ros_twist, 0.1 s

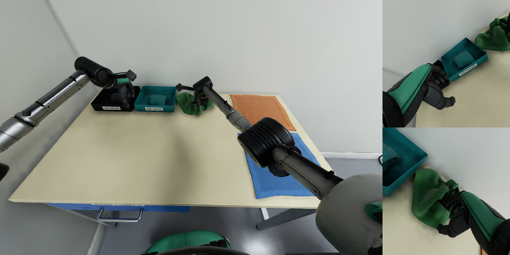R 722 -145 840, 1 -1 -100, 97 -26 1, 50, tips 15 14 124, 21 79 126, 4 80 125, -13 80 122, -27 82 109. L 668 188 956, 6 0 -100, -99 14 -6, 50, tips 15 -14 125, 21 -79 125, 4 -79 125, -12 -80 121, -27 -82 110. Base. Head -8 42. Camera 123 -11 1329, 67 -10 -73, -14 -99 1

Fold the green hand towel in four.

right_twist: {linear: {x: -0.007, y: -0.002, z: -0.030}, angular: {x: 0.00, y: 0.00, z: 0.00}}
right_gripper: {position: 0.050}
right_thumb: {thumb_x: 0.000, thumb_y: 0.000, thumb_z: 0.000}
right_index: {index_x: 0.000, index_y: 0.000, index_z: 0.000}
right_middle: {middle_x: 0.000, middle_y: 0.000, middle_z: 0.000}
right_ring: {ring_x: 0.000, ring_y: 0.000, ring_z: 0.000}
right_little: {little_x: 0.000, little_y: 0.000, little_z: 0.000}
left_twist: {linear: {x: 0.000, y: 0.000, z: 0.000}, angular: {x: 0.00, y: 0.00, z: 0.00}}
left_gripper: {position: 0.050}
left_thumb: {thumb_x: 0.000, thumb_y: 0.000, thumb_z: 0.000}
left_index: {index_x: 0.000, index_y: 0.000, index_z: 0.000}
left_middle: {middle_x: 0.000, middle_y: 0.000, middle_z: 0.000}
left_ring: {ring_x: 0.000, ring_y: 0.000, ring_z: 0.000}
left_little: {little_x: 0.000, little_y: 0.000, little_z: 0.000}
cmd_vel: {linear: {x: 0.000, y: 0.000}, angular: {z: 0.00}}
head: {pan: 0.00, tilt: 0.00}
